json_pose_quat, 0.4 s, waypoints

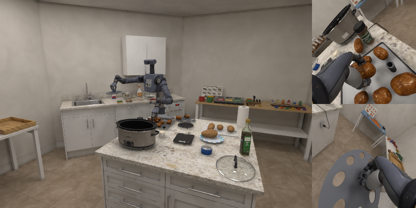R 553 -261 303, 0 0 -100, 94 34 0, 9, tips 15 30 124, 15 62 126, 7 45 63, -10 43 56, -22 42 51. L 512 568 77, 0 -1 -100, -91 -40 0, 43, tips 15 -17 124, 24 -76 125, 7 -75 125, -10 -41 56, -22 -42 51. Base. Camera 1844 2095 715, -65 -73 -22, -75 67 0
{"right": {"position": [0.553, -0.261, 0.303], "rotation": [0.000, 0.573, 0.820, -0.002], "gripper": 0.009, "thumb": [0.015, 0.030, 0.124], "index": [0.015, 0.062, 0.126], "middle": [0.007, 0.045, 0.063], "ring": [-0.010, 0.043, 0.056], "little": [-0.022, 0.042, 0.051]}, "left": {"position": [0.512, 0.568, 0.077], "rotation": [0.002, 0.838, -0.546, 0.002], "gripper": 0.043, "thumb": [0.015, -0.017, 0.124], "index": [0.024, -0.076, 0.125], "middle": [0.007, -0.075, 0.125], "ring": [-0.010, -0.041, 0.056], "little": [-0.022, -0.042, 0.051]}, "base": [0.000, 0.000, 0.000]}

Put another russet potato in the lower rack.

{"right": {"position": [0.552, -0.261, 0.304], "gripper": 0.000, "thumb": [0.018, 0.060, 0.112], "index": [0.022, 0.030, 0.110], "little": [-0.021, 0.041, 0.051]}, "left": {"position": [0.479, 0.584, 0.135], "rotation": [0.018, 0.838, -0.546, -0.009], "gripper": 0.028, "thumb": [0.017, -0.034, 0.121], "index": [0.023, -0.066, 0.124], "middle": [0.006, -0.066, 0.123], "ring": [-0.010, -0.043, 0.056], "little": [-0.021, -0.042, 0.051]}}
